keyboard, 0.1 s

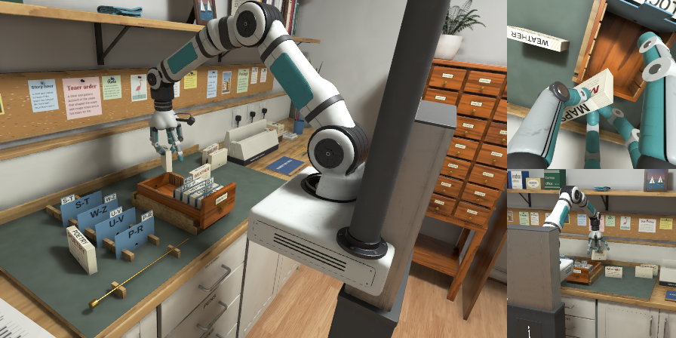R -269 412 1073, 6 100 3, -91 7 -40, 16, tips 0 -15 145, 90 -29 145, 8 14 145, -8 14 145, -89 -29 145. Base. Camera 1410, 4 39 92, 99 -10 0

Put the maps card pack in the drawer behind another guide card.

> d6 r2 s15 e7 l1 x14
